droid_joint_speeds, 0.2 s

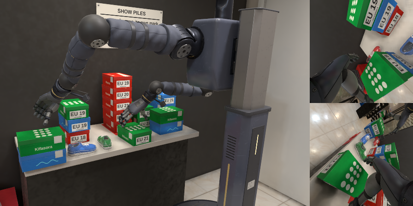R joints 41 -2 -80 87 23 -61 -12, 416 196 93, 41 -10 -91, 3 100 -9, 96, tips 15 -25 115, 21 119 116, 4 120 117, -13 120 113, -27 112 96. L joints 36 97 -72 99 33 -30 30, 408 648 175, -4 56 -83, -99 9 10, 96, tips 15 25 116, 21 -119 116, 4 -119 118, -12 -120 114, -28 -116 93. Torso joints 655. Base. Camera -664 855 508, 78 -57 -23, -58 -81 4

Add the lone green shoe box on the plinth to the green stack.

[0.00, 0.00, 0.00, 0.00, 0.00, 0.00, 0.00, 0.01, 0.000, 0.000, 0.000, 0.000, 0.000, 0.000, 0.000, 0.000, 0.000, 0.000, 0.000, 0.000, 0.000, 0.000, 0.000, -0.01, 0.02, -0.03, -0.02, -0.03, 0.06, 0.06, 0.00, 0.000, 0.000, 0.000, 0.000, 0.000, 0.000, 0.000, 0.000, 0.000, 0.000, 0.000, 0.000, 0.000, 0.000, 0.000, 0.000, 0.000, 0.000, 0.00]
